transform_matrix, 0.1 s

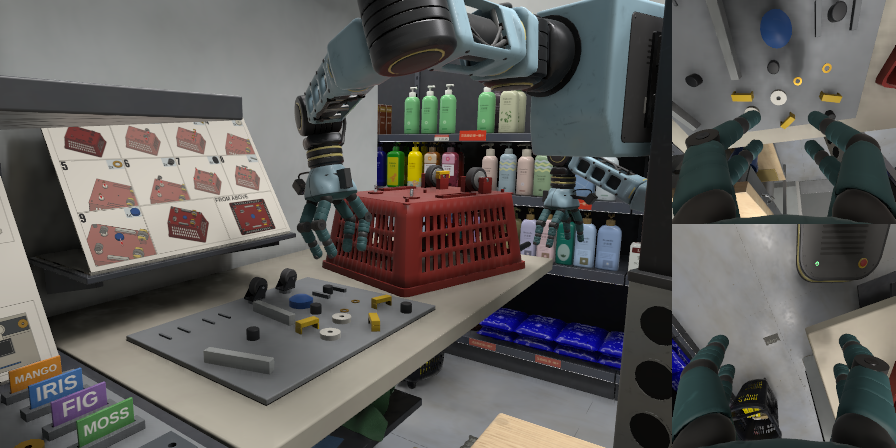R 333 -301 47, 0 0 -100, 0 100 0, 112, tips 19 -66 131, 19 66 131, -19 66 131, -19 -66 131. L 235 437 129, -21 -5 -98, 17 -98 1, 48, tips 18 32 131, 19 -32 131, -19 -32 131, -19 32 131. Base. Camera -444 859 303, 84 -52 -17, -52 -85 0
right matrix: -1.000 0.000 -0.002 0.333 0.000 1.000 0.001 -0.301 0.002 0.001 -1.000 0.047; gripper: 0.112; thumb: 0.019 -0.066 0.131; index: 0.019 0.066 0.131; middle: -0.019 0.066 0.131; ring: -0.019 -0.066 0.131
left matrix: 0.961 0.174 -0.215 0.235 0.168 -0.985 -0.048 0.437 -0.220 0.010 -0.975 0.129; gripper: 0.048; thumb: 0.018 0.032 0.131; index: 0.019 -0.032 0.131; middle: -0.019 -0.032 0.131; ring: -0.019 0.032 0.131
base: 0.000 0.000 0.000

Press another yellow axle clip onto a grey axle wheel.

right matrix: -1.000 0.000 -0.001 0.334 0.000 1.000 0.000 -0.301 0.001 0.000 -1.000 0.047
left matrix: 0.954 0.183 -0.238 0.203 0.177 -0.983 -0.048 0.487 -0.243 0.003 -0.970 0.095; gripper: 0.049; thumb: 0.019 0.032 0.131; index: 0.019 -0.033 0.131; ring: -0.019 0.031 0.131
base: 0.000 0.000 -0.001
